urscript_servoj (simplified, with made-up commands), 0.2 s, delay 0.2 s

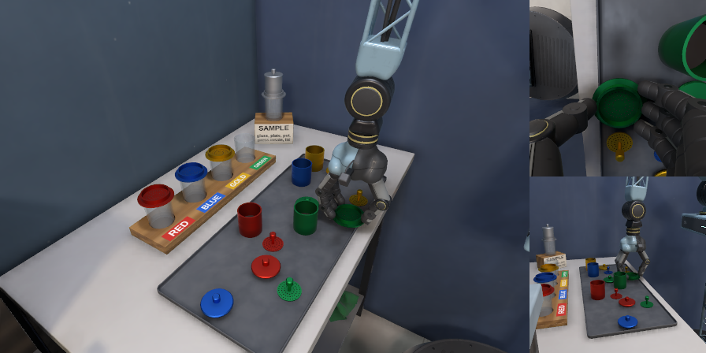R joints -13 36 1 138 -4 6 10, 473 102 36, 1 0 -100, 99 13 1, 59, tips 0 -40 175, 30 34 177, 0 43 178, -30 35 177. Torso joints 609. Camera 217 680 530, 56 -62 -55, -75 -66 -2
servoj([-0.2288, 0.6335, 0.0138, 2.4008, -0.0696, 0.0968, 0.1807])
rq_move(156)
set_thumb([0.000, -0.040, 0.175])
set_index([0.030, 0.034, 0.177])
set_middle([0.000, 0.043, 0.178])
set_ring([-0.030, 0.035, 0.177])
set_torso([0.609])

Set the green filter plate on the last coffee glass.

servoj([-0.2170, 0.5770, 0.0230, 2.4047, -0.0732, 0.1503, 0.1714])
rq_move(182)
set_thumb([0.000, -0.027, 0.174])
set_index([0.030, 0.030, 0.177])
set_middle([0.000, 0.030, 0.176])
set_ring([-0.030, 0.030, 0.177])
